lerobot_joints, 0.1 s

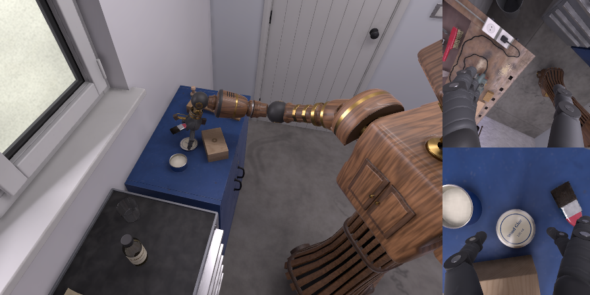R joints 28 51 65 47 -83 80, 585 -665 957, 30 -5 -95, -17 -99 0, 105, tips 0 -62 145, 23 100 132, 0 61 146, -23 99 133. L joints -33 135 42 -37 95 -122, 509 688 1335, 0 0 -100, 0 -100 0, 126, tips 0 76 145, 23 -74 147, 0 -74 147, -23 -74 147. Torso joints 808. Camera 704 226 1925, -20 -61 -76, -95 32 -1
{"right_j1.pos": 28.1, "right_j2.pos": 51.2, "right_j3.pos": 64.6, "right_j4.pos": 47.4, "right_j5.pos": -83.3, "right_j6.pos": 80.0, "right_grip.pos": 83, "right_thumb_x.pos": 0.0, "right_thumb_y.pos": -62.1, "right_thumb_z.pos": 144.8, "right_index_x.pos": 23.0, "right_index_y.pos": 99.9, "right_index_z.pos": 131.6, "right_middle_x.pos": 0.0, "right_middle_y.pos": 60.9, "right_middle_z.pos": 146.5, "right_ring_x.pos": -23.0, "right_ring_y.pos": 98.6, "right_ring_z.pos": 132.8, "left_j1.pos": -32.5, "left_j2.pos": 134.6, "left_j3.pos": 41.9, "left_j4.pos": -37.0, "left_j5.pos": 94.7, "left_j6.pos": -122.1, "left_grip.pos": 100, "left_thumb_x.pos": 0.0, "left_thumb_y.pos": 75.7, "left_thumb_z.pos": 144.9, "left_index_x.pos": 23.0, "left_index_y.pos": -74.1, "left_index_z.pos": 146.5, "left_middle_x.pos": 0.0, "left_middle_y.pos": -74.1, "left_middle_z.pos": 146.5, "left_ring_x.pos": -23.0, "left_ring_y.pos": -74.1, "left_ring_z.pos": 146.5, "t1.pos": 808.2}

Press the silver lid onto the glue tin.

{"right_j1.pos": 27.1, "right_j2.pos": 49.9, "right_j3.pos": 62.9, "right_j4.pos": 46.7, "right_j5.pos": -80.8, "right_j6.pos": 79.1, "right_grip.pos": 84, "right_thumb_x.pos": 0.0, "right_thumb_y.pos": -62.2, "right_thumb_z.pos": 144.3, "right_index_x.pos": 23.0, "right_index_y.pos": 103.3, "right_index_z.pos": 128.3, "right_middle_x.pos": 0.0, "right_middle_y.pos": 61.3, "right_middle_z.pos": 146.4, "right_ring_x.pos": -23.0, "right_ring_y.pos": 102.5, "right_ring_z.pos": 129.0, "left_j1.pos": -32.6, "left_j2.pos": 134.6, "left_j3.pos": 41.9, "left_j4.pos": -37.0, "left_j5.pos": 94.7, "left_j6.pos": -122.1, "left_grip.pos": 100, "left_thumb_x.pos": 0.0, "left_thumb_y.pos": 75.8, "left_thumb_z.pos": 144.9, "left_index_x.pos": 23.0, "left_index_y.pos": -74.1, "left_index_z.pos": 146.5, "left_middle_x.pos": 0.0, "left_middle_y.pos": -74.1, "left_middle_z.pos": 146.5, "left_ring_x.pos": -23.0, "left_ring_y.pos": -74.1, "left_ring_z.pos": 146.5, "t1.pos": 808.1}
